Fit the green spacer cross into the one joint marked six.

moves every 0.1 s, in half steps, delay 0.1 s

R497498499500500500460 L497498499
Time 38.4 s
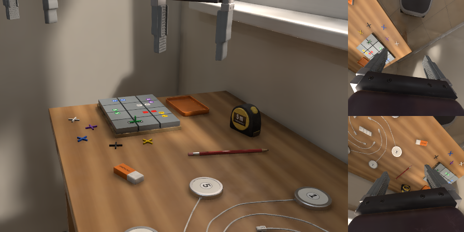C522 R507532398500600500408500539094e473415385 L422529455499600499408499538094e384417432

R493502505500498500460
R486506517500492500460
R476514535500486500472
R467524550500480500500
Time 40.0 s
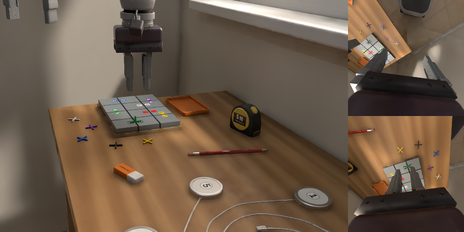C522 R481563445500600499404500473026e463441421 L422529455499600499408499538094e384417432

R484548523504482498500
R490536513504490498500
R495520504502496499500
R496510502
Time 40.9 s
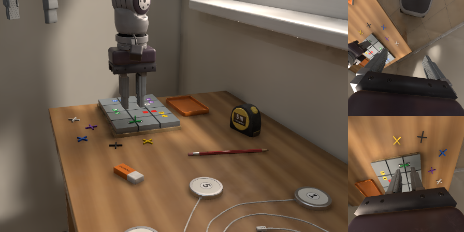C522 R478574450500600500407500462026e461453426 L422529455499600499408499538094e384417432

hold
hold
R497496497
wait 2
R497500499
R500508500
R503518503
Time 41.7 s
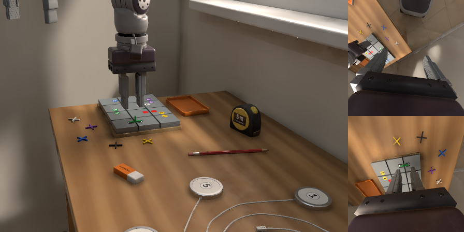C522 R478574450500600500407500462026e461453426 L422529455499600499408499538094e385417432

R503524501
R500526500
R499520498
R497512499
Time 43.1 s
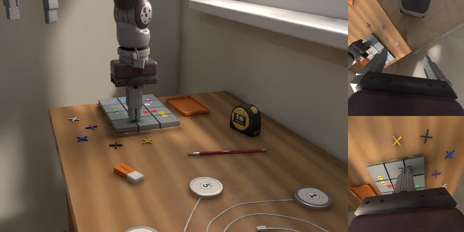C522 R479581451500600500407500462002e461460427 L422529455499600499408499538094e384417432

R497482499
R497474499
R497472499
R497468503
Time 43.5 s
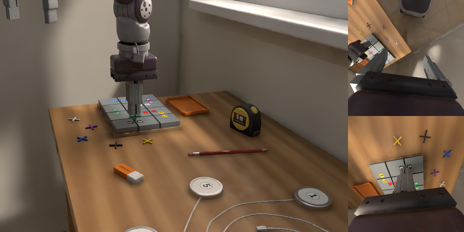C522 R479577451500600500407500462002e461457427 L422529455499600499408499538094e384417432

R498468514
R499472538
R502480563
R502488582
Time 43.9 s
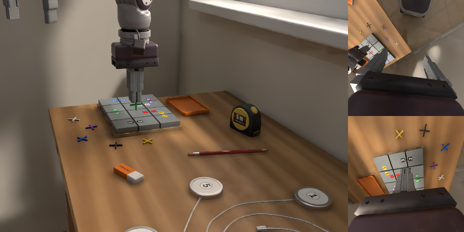C522 R479571456500600500407500462002e460453427 L422529455499600499408499538094e385417432

R503496591
R503504586
R502512574
R502516549
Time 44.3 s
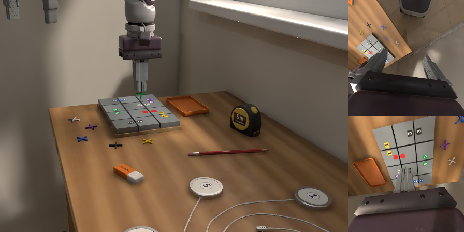C522 R481571474500600499407499462002e456463432 L422529455499600499408499538094e385417432

R500518524
R497516508
R496512502
R497506499
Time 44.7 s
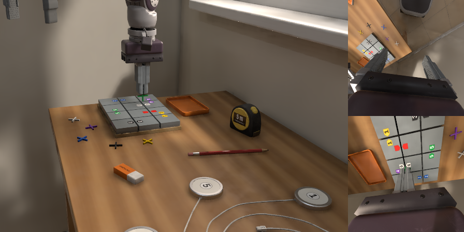C522 R481575480500600499407500462002e455473433 L422529455499600499408499538094e384417432

hold
R499500498
hold
hold
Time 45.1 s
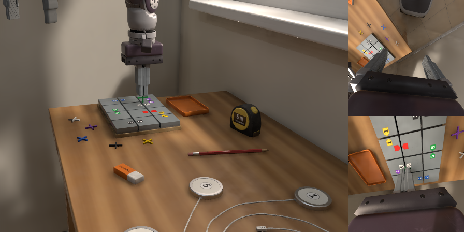C522 R481576480500600500407500462002e455475433 L422529455499600499408499538094e385417432

hold
R498500496
R498502496
R499504498
R499504498
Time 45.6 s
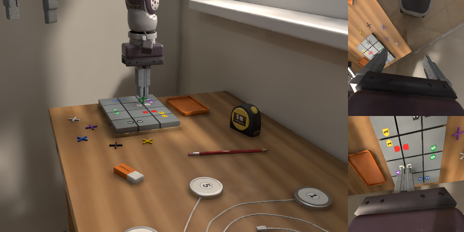C522 R481577479500600500407500462002e455476432 L422529455499600499408499538094e385417432

R499506498
R497504499
R497504499
hold
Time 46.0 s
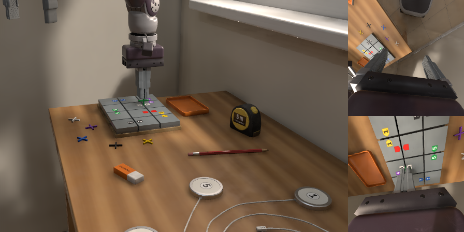C522 R482578479500600500407500462002e455477432 L422529455499600499408499538094e385417432

R497498499
hold
hold
hold
R497502497
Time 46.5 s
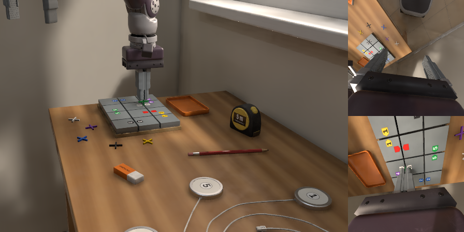C522 R481579480500600500407500462002e455478432 L422529455499600499408499538094e385417432

R497508497
R497508499
R497506499
R497504499
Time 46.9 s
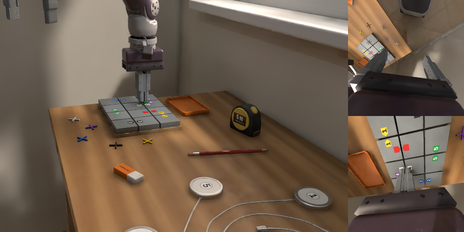C522 R481580480500600500407500462002e454480432 L422529455499600499408499538094e385417432

R497502499
hold
hold
R497500497500498500517
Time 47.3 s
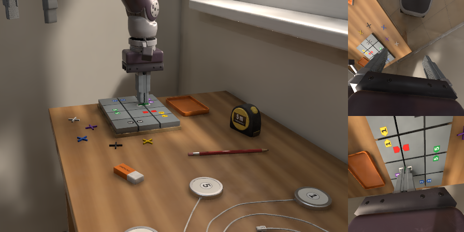C522 R481581480500600500407500462002e454481432 L422529455499600499408499538094e385417432

R497498497500498500536
hold
hold
hold
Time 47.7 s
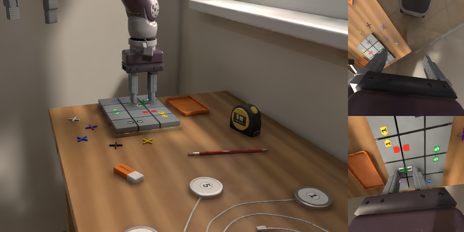C522 R481581480500600499408500462038e454481432 L422529455499600499408499538094e385418432

R499494498
R499480498
R497464499
R497438499
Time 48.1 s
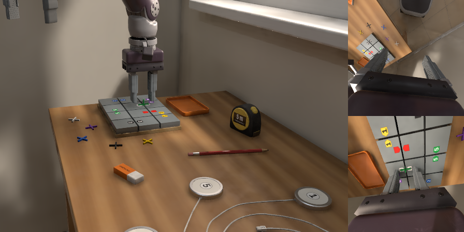C522 R482580479500600500408500462038e455479432 L422529455499600499408499538094e384417432

R497416497
R497410497
R497414497
R497438497
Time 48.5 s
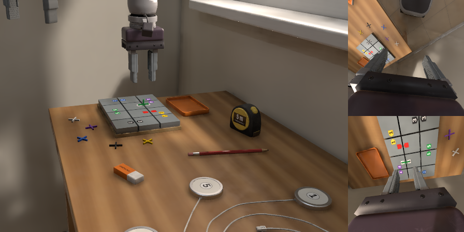C522 R482567480500600500408501462038e455462433 L422529455499600499408499538094e385417432

R497462499
R497482499
hold
hold
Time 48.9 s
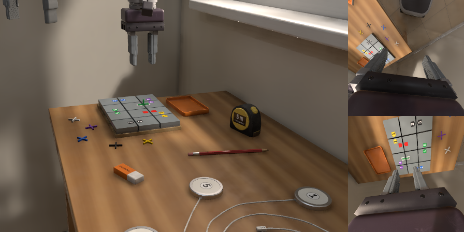C522 R481556479500600500408500462038e455455432 L422529455499600499408499538094e385417432

hold
hold
hold
hold
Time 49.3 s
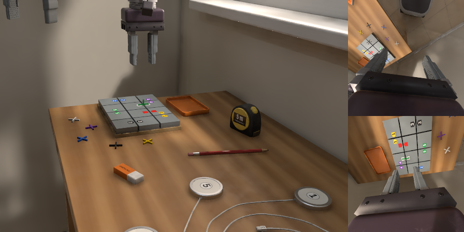C522 R481556479500600500408500462038e455455432 L422529455499600499408499538094e385417432

hold
hold
hold
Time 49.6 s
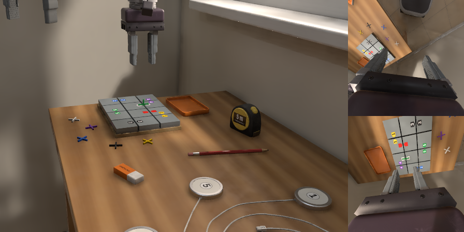C522 R481556479500600500408500462038e455455432 L422529455499600499408499538094e385417432

hold
hold
hold
hold
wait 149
done
